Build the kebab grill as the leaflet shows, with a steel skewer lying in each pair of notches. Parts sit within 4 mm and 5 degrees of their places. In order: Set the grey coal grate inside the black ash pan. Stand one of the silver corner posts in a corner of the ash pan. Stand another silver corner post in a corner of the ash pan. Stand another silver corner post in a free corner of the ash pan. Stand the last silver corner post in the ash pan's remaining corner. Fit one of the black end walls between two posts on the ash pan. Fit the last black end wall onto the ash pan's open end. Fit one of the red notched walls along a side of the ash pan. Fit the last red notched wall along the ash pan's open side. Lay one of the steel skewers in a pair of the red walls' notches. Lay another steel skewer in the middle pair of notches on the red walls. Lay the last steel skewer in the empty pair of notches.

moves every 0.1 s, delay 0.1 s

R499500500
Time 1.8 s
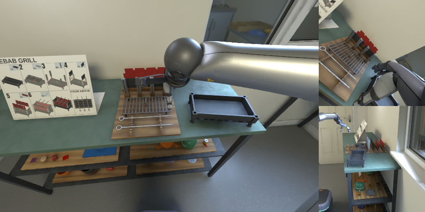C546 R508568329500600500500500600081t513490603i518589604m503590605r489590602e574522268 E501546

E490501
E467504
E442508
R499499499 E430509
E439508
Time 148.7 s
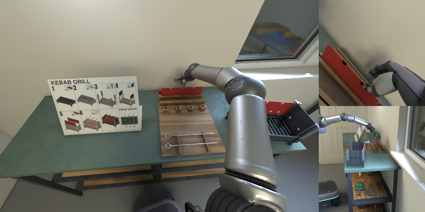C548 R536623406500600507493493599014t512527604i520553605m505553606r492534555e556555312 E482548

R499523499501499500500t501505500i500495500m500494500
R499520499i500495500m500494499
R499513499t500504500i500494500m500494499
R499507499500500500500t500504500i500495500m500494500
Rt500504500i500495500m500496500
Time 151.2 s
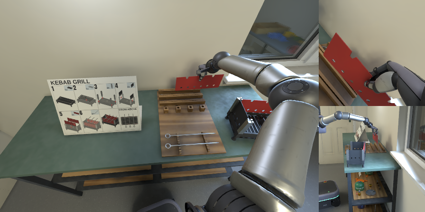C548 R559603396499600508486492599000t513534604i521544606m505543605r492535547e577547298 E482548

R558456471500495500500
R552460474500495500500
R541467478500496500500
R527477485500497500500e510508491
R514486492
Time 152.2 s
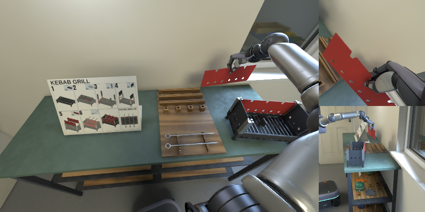C548 R585583384498600508478492597000t513533605i521543606m505543605r492536547e591551285 E482548

B494500490
B485501474
B475502457
B468504444
B464504438
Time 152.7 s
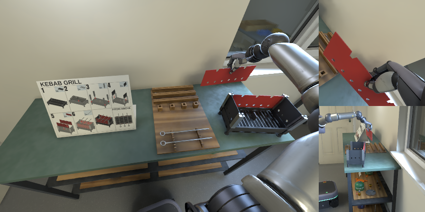C548 R586584384499600507478492597000t513533605i521543606m505543605r492536547e592551283 E482548

B464504438
B468504445
B475503456
B485502473
B495501490
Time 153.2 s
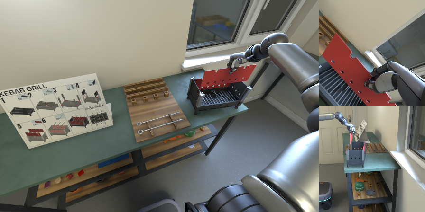C548 R585583385498600508478492597000t513533605i521543606m505543605r492536547e591551286 E482548

hold
hold
hold
hold
hold
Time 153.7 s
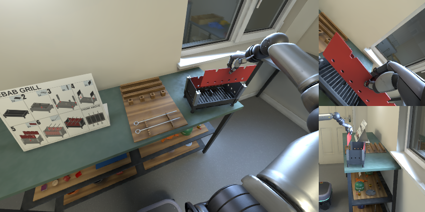C548 R585584384498600508478492597000t513533605i521543606m505543605r492536547e591551284 E482548

hold
hold
R499505499501500501500
R500512499501499503500
R500518499
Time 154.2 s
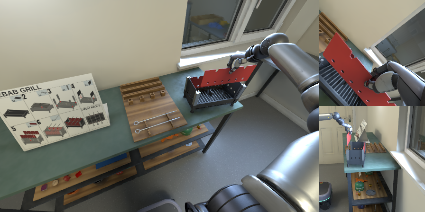C548 R585584384498600508478492597000t513533605i521543606m505543605r492536547e591551285 E482548

R499519499
R499513499
R498506498501500500500
hold
hold
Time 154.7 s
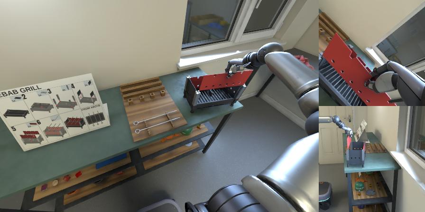C548 R586591385496600509478490597000t513533605i521543606m505543605r492536547e593554284 E482548

hold
hold
hold
hold
hold
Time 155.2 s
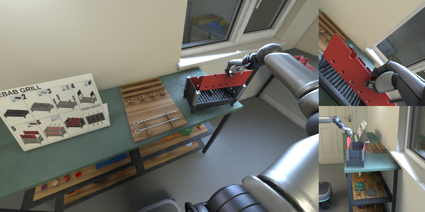C548 R585591385496599509478490597000t513533605i521543606m505543605r492536547e593555284 E482548

R499499499
R499501499
R499503499501500499500
R499504498
R499505498
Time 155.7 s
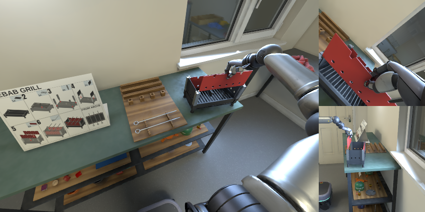C548 R585592385496599510478490597000t513533605i521543606m505543605r492536547e593555284 E482548

R499505498
R499505499
R499505499
R499505498
R499503498
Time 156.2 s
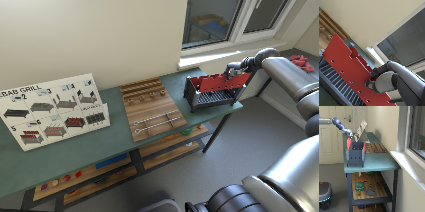C548 R586595385496599510478489597000t513533605i521543606m505543605r492536547e594556284 E482548

hold
hold
hold
hold
hold
